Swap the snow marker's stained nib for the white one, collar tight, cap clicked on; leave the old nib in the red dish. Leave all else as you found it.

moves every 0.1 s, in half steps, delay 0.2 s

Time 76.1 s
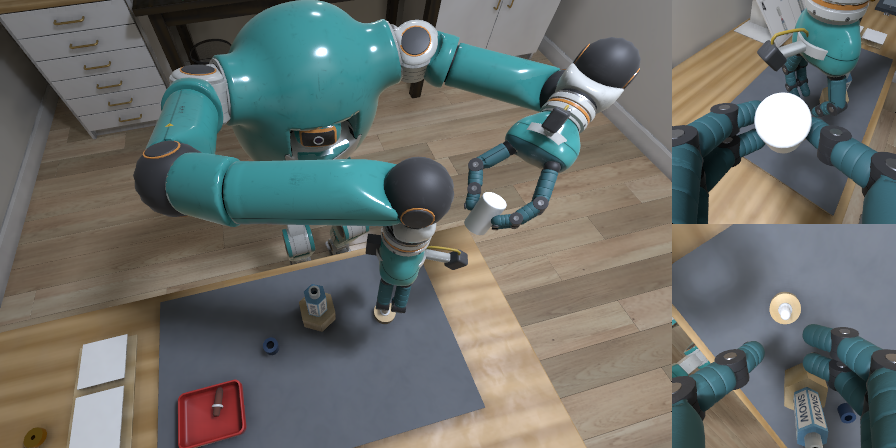C557 R519635305499600500484500401027t500477645i512521646m488521646e447589320 L550603318439551440430500571025t500522645i512480646m488480646e614620404

R500514500
hold
hold
R500522500
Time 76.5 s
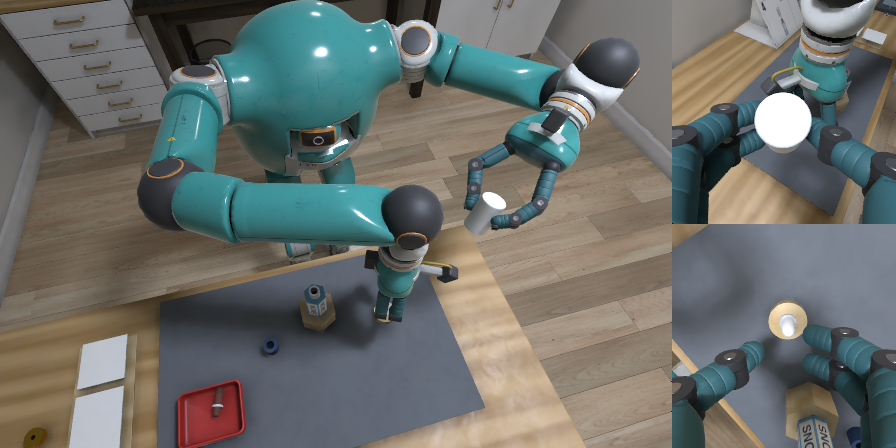C557 R520644306500600500484500401027t500477645i512521646m488521646e446593319 L550603318439551440430500571025t500522645i512480646m488480646e614620404

R500544502t500501500i500499500m500499500e494516495
R500550502t500502500e496516496
R500540500
R500522500i500498500m500499500
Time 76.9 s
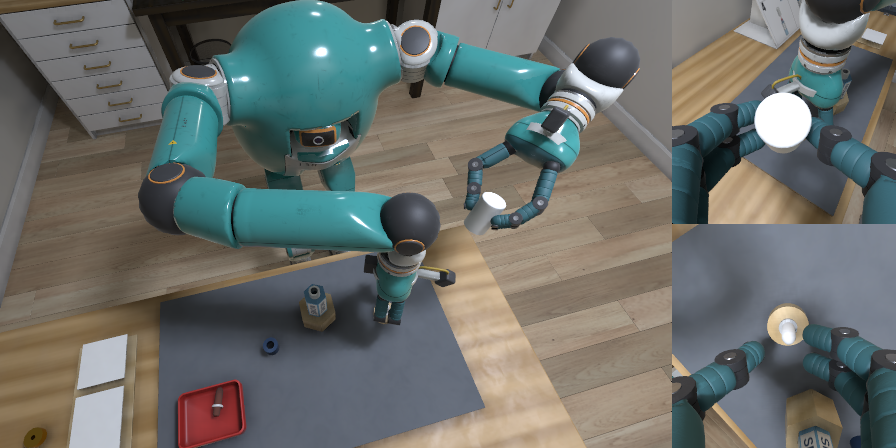C557 R519647305500600500484500401027t500477645i512521646m488521646e446595318 L550603318439551440430500571025t500522645i512480646m488480646e614620404

Rt500501500i500499500
Rt500500501
hold
R500500500t500503500i500496500m500497500
Rt500506500m500496500 Lt500476490m500519493
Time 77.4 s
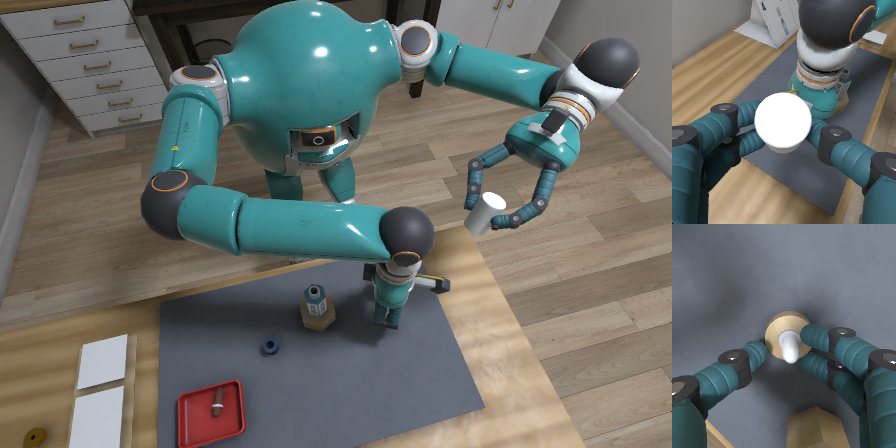C557 R520654306500600500484500401023t500479645i512520646m488520646e446597318 L550603318439551440430500571025t500522645i512480646m488480646e614620404

Ri500495500m500496500
Rt500505500i500495500m500496500
Rt500505500i500495500m500496500
Rt500505500i500495500m500496500
Rt500505500i500495500m500496500
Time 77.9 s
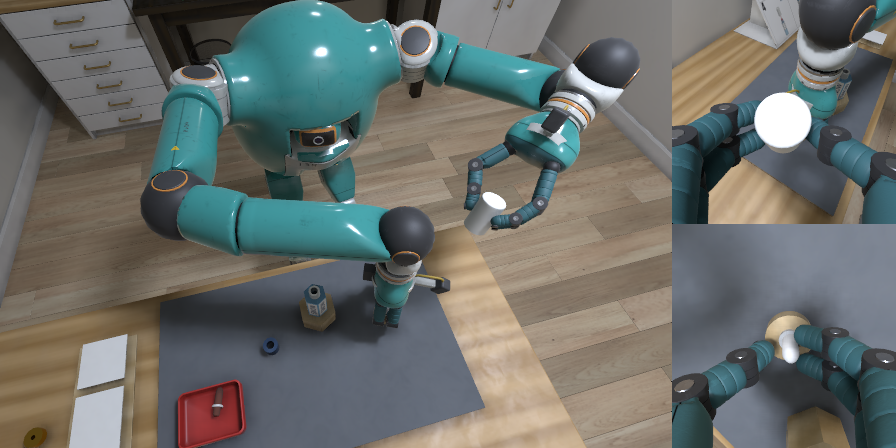C557 R520654306500600500484500401014t500484646i512515646m488516646e446597318 L550603318439551440430500571025t500522645i512480646m488480646e614620404

Rt500505500i500495500m500496500
Rt500505500i500495500m500496500
Rt500500499i500495500m500501500
Rt500503498i500499499m500498499
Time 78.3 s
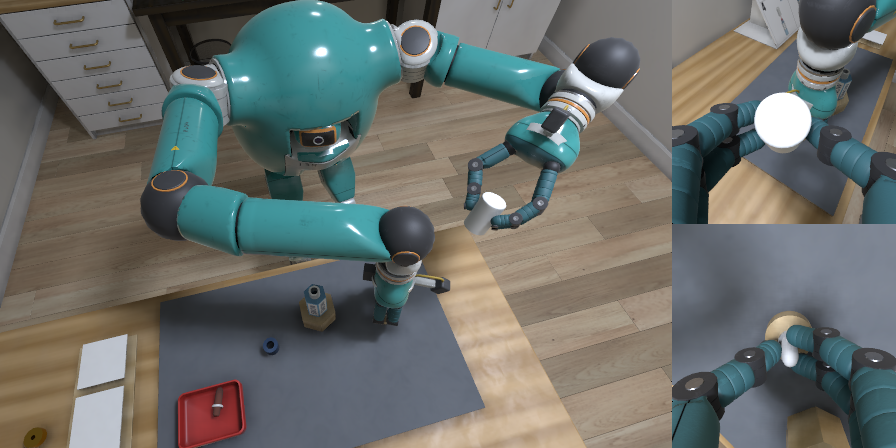C557 R520654306500600500484500401004t500490646i512510647m488512646e446597318 L550603318439551440430500571025t500522645i512480646m488480646e614620404

hold
R500496500t500505499i500499499m500497499
R500478500t500504499
R500456500
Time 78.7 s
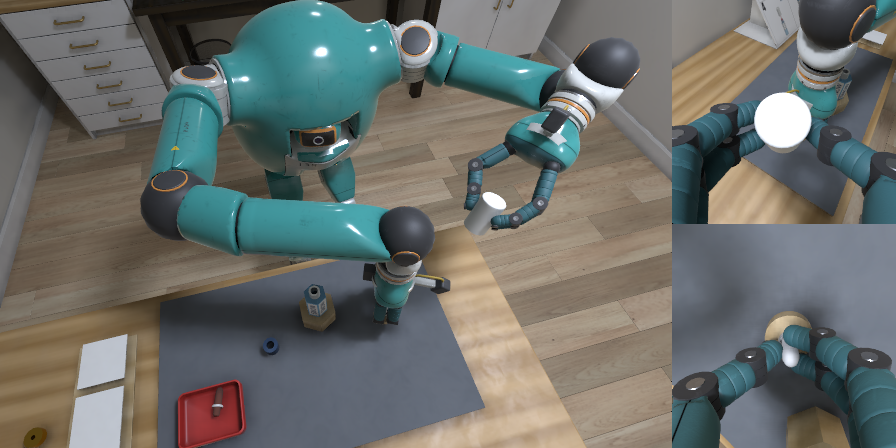C557 R520654306500600500484500401002t500491646i512508647m488512647e446597318 L550603318439551440430500571025t500522645i512480646m488480646e614620404

R500434500
R500416500
R496404500
R488404501
